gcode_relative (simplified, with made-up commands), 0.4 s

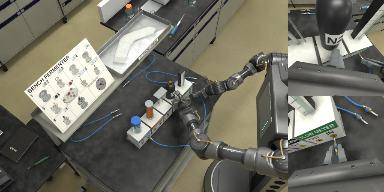R 438 -352 59, 62 -18 -76, -49 -85 -21, 13. L 560 -257 130, 39 -69 -61, -87 -50 0, 0. Base. Camera 469 748 1659, 16 -54 -83, -98 -19 -7

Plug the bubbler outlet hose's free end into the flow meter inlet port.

T1 G91 G1 X8.9 Y-5.5 Z0.1 A0.0 B0.0 C0.0 S0.5
